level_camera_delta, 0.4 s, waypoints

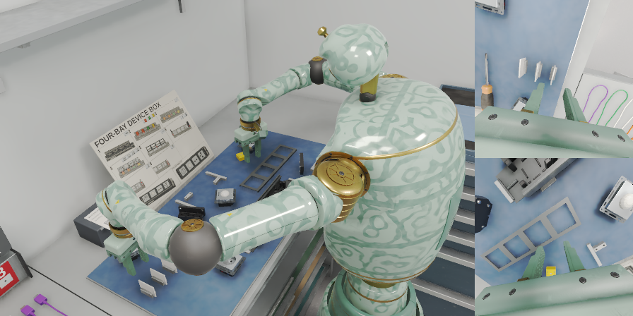R -8 809 1191, 0 100 0, -79 0 -61, 38. L -310 776 695, 0 100 1, -52 1 -86, 38. Base. Camera 904, -4 56 83, 100 8 0

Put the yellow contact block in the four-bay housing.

R457524618501527499500 L500500500 B500500500
